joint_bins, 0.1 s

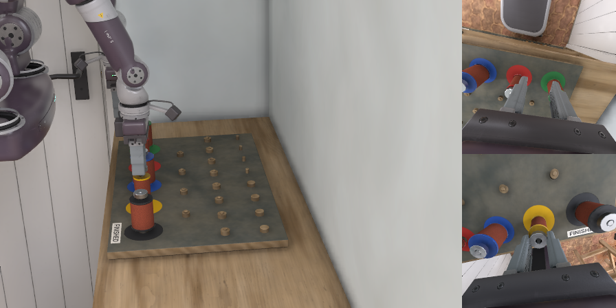R joints -14 -1 63 93 0 25 -162, 350 -116 124, 0 0 -100, -6 -100 0, 29. L joints -5 1 38 125 -1 15 6, 297 168 162, 0 0 -100, -1 100 0, 41. Torso joints 804. Base. Camera 428 -1650 798, 8 92 -39, 100 -10 -2

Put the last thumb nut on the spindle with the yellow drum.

128 128 128 128 128 128 128 63 128 128 128 128 128 128 128 112 128 128 128 128
